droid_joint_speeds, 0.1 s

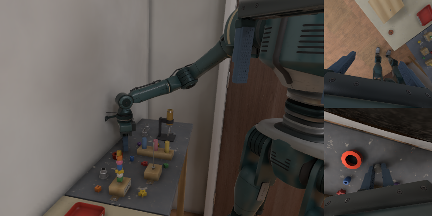R joints 24 47 -32 68 54 -76 12, 441 -445 17, -1 1 -100, -16 -99 -1, 19. L joints 110 51 -93 109 106 -97 58, 420 217 410, 0 0 -100, 0 -100 0, 110. Torso joints 508. Base. Camera 644 390 445, -39 -88 -28, -92 40 3

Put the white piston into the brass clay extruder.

[-0.09, 0.16, 0.07, 0.29, 0.07, -0.12, 0.11, 0.88, 0.00, 0.00, 0.00, 0.01, 0.00, 0.00, 0.00, 0.00, 0.001, 0.000, 0.000, 0.00]
